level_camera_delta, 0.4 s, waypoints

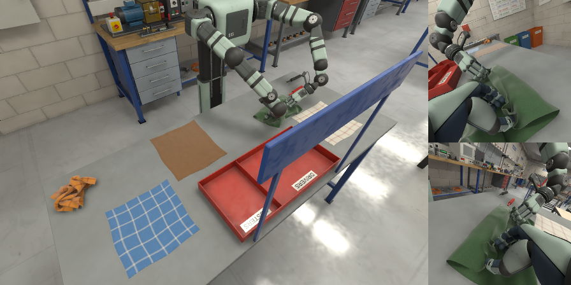R 285 745 919, -34 87 36, 74 1 67, 30, tips 13 18 104, 18 61 105, 4 61 105, -11 61 102. L 419 747 1041, -34 87 36, 74 0 68, 30, tips 13 -18 104, 17 -61 105, 3 -61 105, -10 -61 102. Base. Camera 770, -1 72 69, 100 1 0

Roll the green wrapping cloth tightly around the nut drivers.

R510444486460501463499t500500500m499501500r500500500 L511439489460499463499t500501500i500500500m500499500r500500500
